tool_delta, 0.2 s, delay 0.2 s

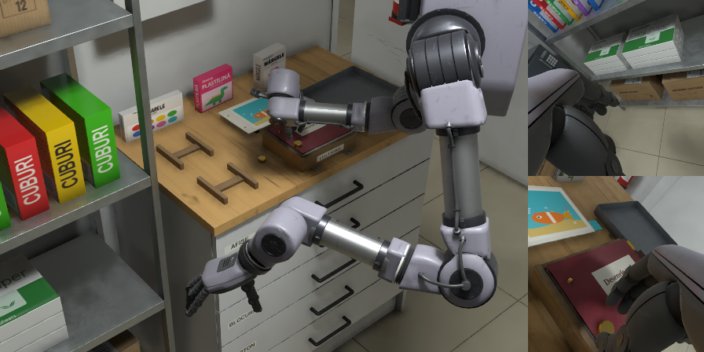R 75 1135 1745, -1 100 0, 45 0 89, 29, tips 15 25 124, 22 69 125, 5 69 126, -11 40 66, -27 38 59. L -74 1060 1041, 0 100 0, 98 0 -19, 96, tips 15 12 123, 26 -105 124, 5 -106 125, -16 -106 122, -40 -102 103. Base. Camera 1239, 0 59 81, 100 0 0

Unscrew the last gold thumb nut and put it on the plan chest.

R488505498499499542500t500499500i500500500m500500500r500500500l500501499 L500500500500500500500 B500500500
